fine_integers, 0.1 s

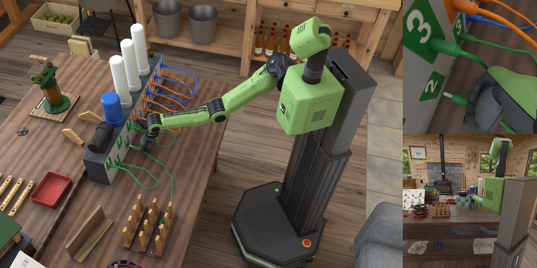R 681 -290 823, 62 28 -73, -45 -63 -63, 0, tips 17 37 106, 20 53 108, 7 45 63, -11 44 56. Base. Camera 801 911 2345, -22 -61 -76, -94 34 0
68128,-28993,82341,-23420,9223,-6984,0,1683,3735,10614,1972,5314,10790,664,4506,6267,-1077,4366,5573,0,0,0

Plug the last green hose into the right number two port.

68465,-29105,82148,-23367,9175,-7133,0,1884,4934,9966,2127,4163,10091,663,4441,6323,-1075,4374,5575,-1,0,-1
